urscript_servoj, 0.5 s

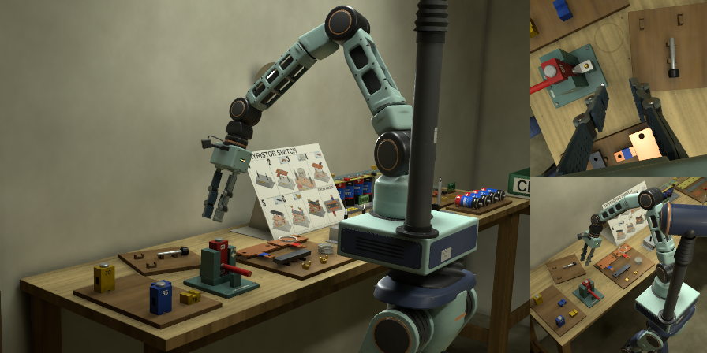R joints 19 32 29 109 7 37 -81, 516 121 162, 8 34 -94, 98 -18 2, 36. Torso joints 407. Base. Camera -727 1470 581, 61 -77 -17, -78 -63 3
servoj([0.3402, 0.5577, 0.5000, 1.8972, 0.1307, 0.6386, -1.4167])
rq_move(189)
set_torso([0.407])
set_base([0.000, 0.000, 0.0000])

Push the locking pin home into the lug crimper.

servoj([0.2957, 0.7556, 0.3960, 1.6406, 0.0856, 0.6378, -1.3431])
set_base([0.000, 0.000, -0.0004])
